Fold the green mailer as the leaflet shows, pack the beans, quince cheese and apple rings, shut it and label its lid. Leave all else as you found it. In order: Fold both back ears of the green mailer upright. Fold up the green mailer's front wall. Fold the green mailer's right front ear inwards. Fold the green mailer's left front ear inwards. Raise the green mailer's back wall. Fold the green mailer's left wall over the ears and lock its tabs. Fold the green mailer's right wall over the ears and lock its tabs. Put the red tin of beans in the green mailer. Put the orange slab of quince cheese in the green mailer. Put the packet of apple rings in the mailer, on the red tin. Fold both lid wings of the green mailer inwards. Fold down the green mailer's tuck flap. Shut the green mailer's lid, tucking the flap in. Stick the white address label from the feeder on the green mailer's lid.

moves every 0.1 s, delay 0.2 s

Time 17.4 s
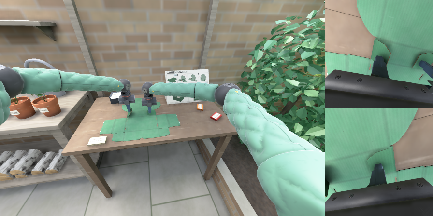C535 R474644442500600500599500515000e580567376 L435637436500600500599500515000e367535337 E491534

R506484498 L507514499
R513463498500501500500 L502507499
R518446491500511500500 L494485497
R516446478500522500500 L487463496500498500514
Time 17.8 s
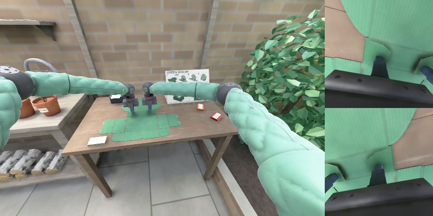C535 R474643441500600500599500515000e582566376 L440643436500600500599500515000e371538340 E491534

R511465461500531500500 L489449497500486500500e497481494
R507486448500536500500e520495495 L497451499500473500533e505479498
R506499441500539500500 L510466502500465500500e517484507
R505502442499539500500 L522485505500463500520
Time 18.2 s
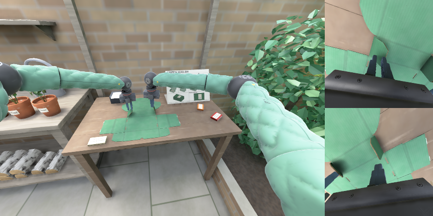C535 R481623430500600501598500481000e593556374 L436629435500600500596500528024e367532336 E491534

R504504440499539501500 L530497506500461500500
R505504440499539500500 L533501506500461500521
R504503439499539500500 L534504504500462500500e535503519
R502506438500538500500 L534509502500461500520e537504519
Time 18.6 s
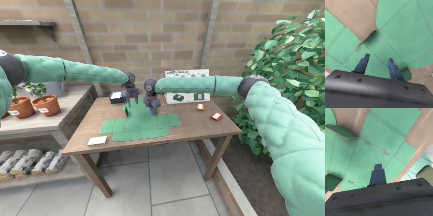C535 R483624406500600501573501431000e603556371 L445624437500600500567500574063e374525339 E491534

R497518441500533500500 L536519497500461500500
R493529446499526500500 L538528494500462500513
R491532456499519500500e490521503 L534531493500466500500
R491527468499513500500e489517504 L528526494501472500500
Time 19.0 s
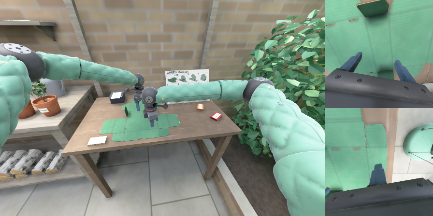C535 R483629382500600501530501405000e607558369 L460629438500600500518500598103e386523345 E491534

R494515482 L515514495501484500500
L505506496
hold
R499499499500500500500
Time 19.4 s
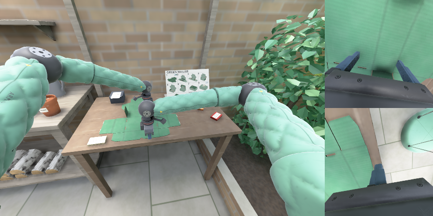C535 R480639370500600500515500401000e604564370 L470639436499600500485500599105e396526349 E491534

hold
L500499499
R499504501 L500505500
R499515504500501500500 L501515502
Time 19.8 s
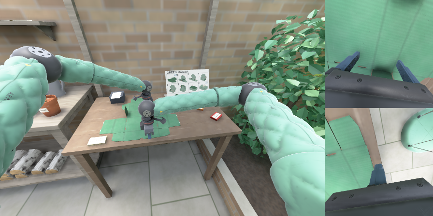C535 R480639371500600500515500401000e604564370 L470639436500600500485500599105e396526349 E491534

R499520505 L500519503
R499517504 L500514502
R499509503 L500507499e501520504
R498503505
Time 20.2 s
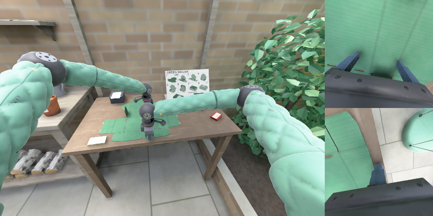C535 R480645372500600499515499401000e603567370 L470645437500600500485500599105e397529350 E491534

R498499507
R498497507
R498492506
R499488505501500500500
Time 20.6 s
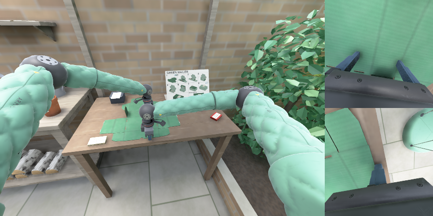C535 R479646375500600500514500401000e603568371 L470646438500600500485500599105e396532351 E491534

R499484506 L499502498
R498481508 L499505498e501519504
R497479511 L499510497e500523504
R497478515 L499515497e504521505
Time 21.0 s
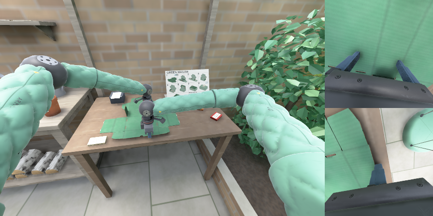C535 R479642377500600499515499401000e603567371 L470646438500600500485500599105e396532351 E491534

R496478520 L499517497e505518504
R496479526501500502500
R495485532504500504500
R494490537511500506500
